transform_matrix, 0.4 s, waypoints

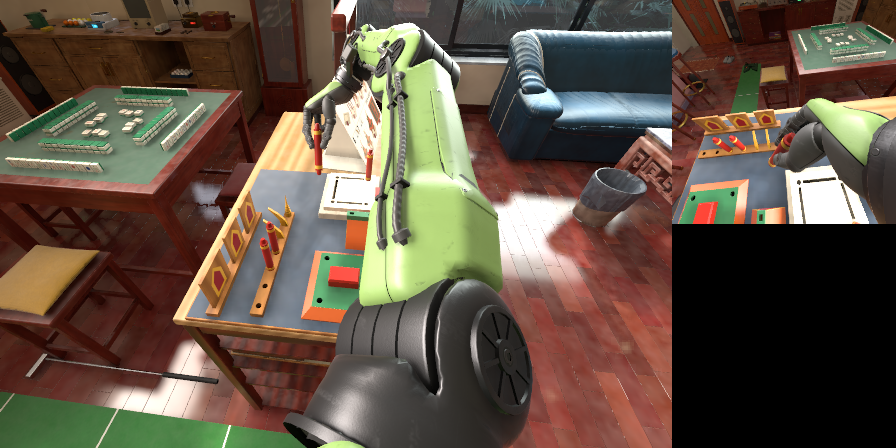R 404 -589 249, -21 55 -81, 97 3 -23, 11, tips 15 32 125, 24 58 126, 6 60 125, -10 41 60. Base. Head -62 46. Camera 72 -71 607, 34 -61 -72, -88 -48 -1
matrix: 0.103 0.972 -0.210 0.404 0.834 0.030 0.551 -0.589 0.542 -0.232 -0.808 0.249; gripper: 0.011; thumb: 0.015 0.032 0.125; index: 0.024 0.058 0.126; middle: 0.006 0.060 0.125; ring: -0.010 0.041 0.060
base: 0.000 0.000 0.000
head: -1.073 0.804

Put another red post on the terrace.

matrix: 0.506 0.862 0.041 0.422 0.790 -0.482 0.380 -0.695 0.347 -0.160 -0.924 0.207; gripper: 0.000; thumb: 0.016 0.039 0.123; index: 0.023 0.053 0.125; middle: 0.006 0.058 0.124
